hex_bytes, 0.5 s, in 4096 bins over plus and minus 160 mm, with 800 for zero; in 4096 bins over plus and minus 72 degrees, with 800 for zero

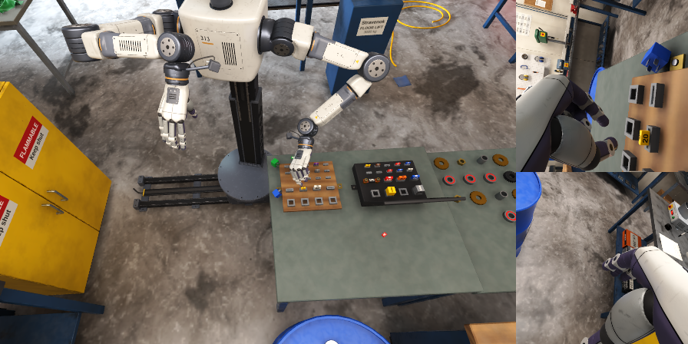R -230 638 518, 0 100 0, -22 0 -98, 96, tips 15 -12 123, 21 106 124, 4 106 125, -13 107 122, -28 104 102. L 148 1048 562, 31 78 -54, 68 21 70, 7, tips 15 -31 124, 16 -62 125, 6 -44 74, -10 -40 66, -21 -39 59. Base. Camera 2019, -3 86 50, 100 4 0

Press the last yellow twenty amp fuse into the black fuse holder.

8008008008008008000008008008008008008008008008008008008008008008007C385C8376537C059EEDD800800800800800800800800800800800800800800800800800800
